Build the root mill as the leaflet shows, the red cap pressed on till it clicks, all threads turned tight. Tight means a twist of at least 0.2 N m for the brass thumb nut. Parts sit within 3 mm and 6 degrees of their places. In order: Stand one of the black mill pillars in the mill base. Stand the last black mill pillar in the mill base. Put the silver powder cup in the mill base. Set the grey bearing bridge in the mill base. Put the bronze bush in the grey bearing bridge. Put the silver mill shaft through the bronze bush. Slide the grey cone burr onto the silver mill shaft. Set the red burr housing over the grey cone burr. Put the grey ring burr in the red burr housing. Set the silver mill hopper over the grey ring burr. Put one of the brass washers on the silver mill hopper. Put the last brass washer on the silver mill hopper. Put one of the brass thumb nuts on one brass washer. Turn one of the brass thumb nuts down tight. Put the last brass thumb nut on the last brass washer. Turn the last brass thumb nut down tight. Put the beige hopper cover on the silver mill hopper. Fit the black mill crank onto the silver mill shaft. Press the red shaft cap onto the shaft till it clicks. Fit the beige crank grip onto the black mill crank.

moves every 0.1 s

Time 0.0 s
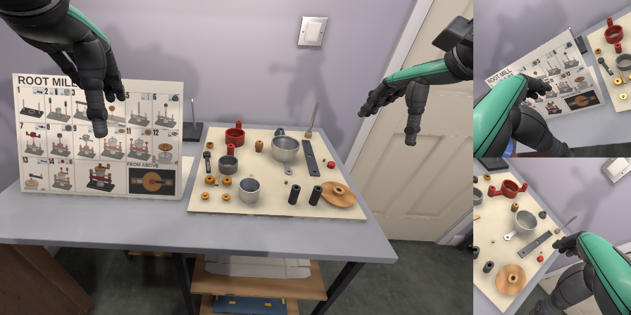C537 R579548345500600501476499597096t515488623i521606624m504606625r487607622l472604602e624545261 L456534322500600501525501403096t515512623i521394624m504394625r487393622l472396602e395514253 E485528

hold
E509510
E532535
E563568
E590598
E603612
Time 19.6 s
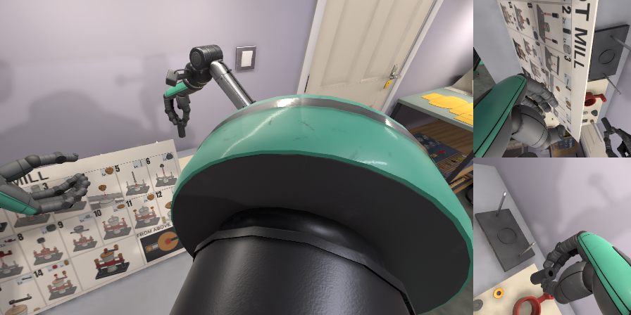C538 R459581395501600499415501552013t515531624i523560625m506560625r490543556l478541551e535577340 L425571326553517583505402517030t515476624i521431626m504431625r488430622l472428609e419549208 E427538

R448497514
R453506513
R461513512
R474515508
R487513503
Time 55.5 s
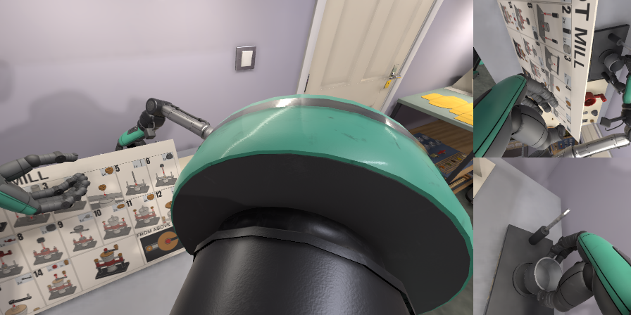C538 R418621393494600503401494485049t514514624i524578625m506578625r490543555l478542551e508572345 L425571326553517583505402517030t515476624i521431626m504431625r488430622l472428609e419549208 E427538

hold
hold
R500500499500500499500
R500500498499500498500
R499500497498500497500
R499500497498500496500
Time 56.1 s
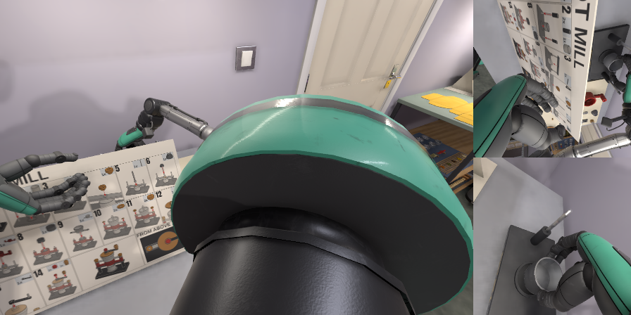C538 R418622392497600501401497485049t514514624i524578625m506578625r490543555l478542551e507572345 L425571326553517583505402517030t515476624i521431626m504431625r488430622l472428609e419549208 E427538

R499501497498500496500
R499500497499500497500
hold
R500499499500500499500
hold
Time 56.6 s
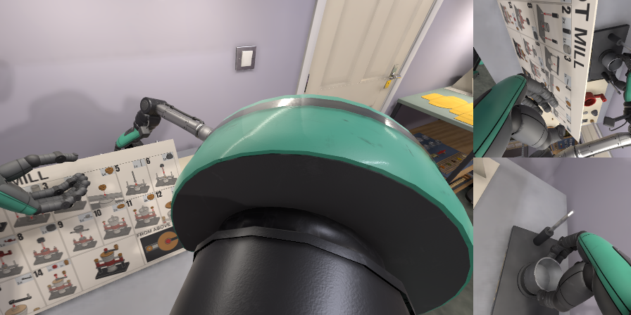C538 R418622391501600499401501485049t514514624i524578625m506578625r490543555l478542551e505571345 L425571326553517583505402517030t515476624i521431626m504431625r488430622l472428609e419549208 E427538

hold
Rt502515498i500492499m500492498
R500500500
R500502500499500500500
R500503500
R500504500
R500504501
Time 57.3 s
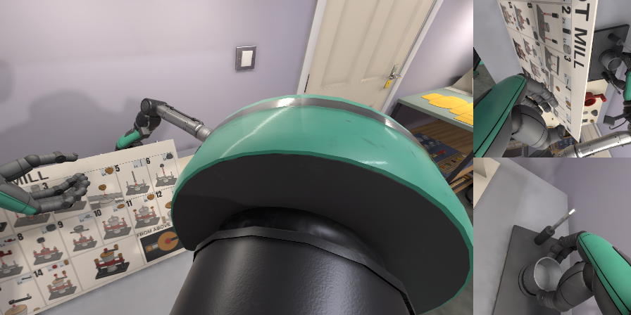C538 R418623391501600498401501485049t515514624i525578625m506578625r490543555l478542551e504572344 L425571326553517583505402517030t515476624i521431626m504431625r488430622l472428609e419549208 E427538

R500505500499500500500
R500505500
R500504500
R500503500
R501502500
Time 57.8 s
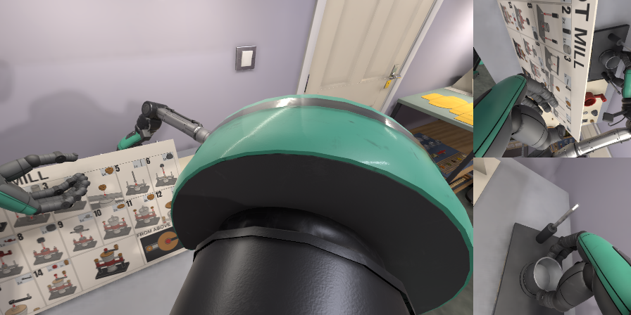C538 R418626391501600497401501485049t515514624i525578625m506578625r490543555l478542551e503572344 L425571326553517583505402517030t515476624i521431626m504431625r488430622l472428609e419549208 E427538

R501502500
hold
hold
R500500500
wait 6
R500499499501500499500
R501497499
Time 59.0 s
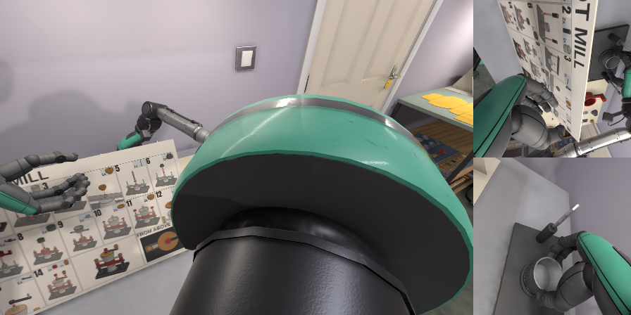C538 R418626391502600498401501485049t515514624i525578625m506577625r490543555l478542551e503572344 L425571326553517583505402517030t515476624i521431626m504431625r488430622l472428609e419549208 E427538

R501496499501500499500
R500497500501500499500
R500500499
R500502499501500499500
R500503500
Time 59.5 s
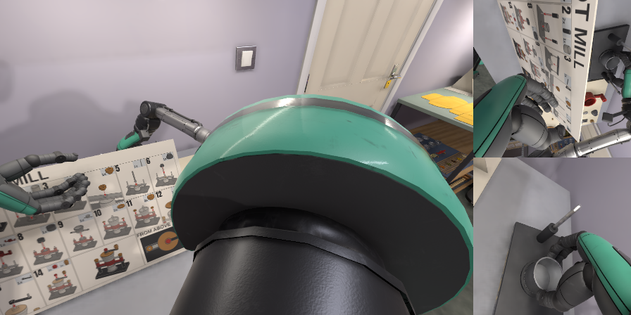C538 R418625391503600500401503485049t515514624i525578625m506578625r490543555l478542551e503572344 L425571326553517583505402517030t515476624i521431626m504431625r488430622l472428609e419549208 E427538

R500502500
hold
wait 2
Rt500508500i499496500m500497500
Rt500501500i500500501m500500501
Rt500499500i500501500m500501500
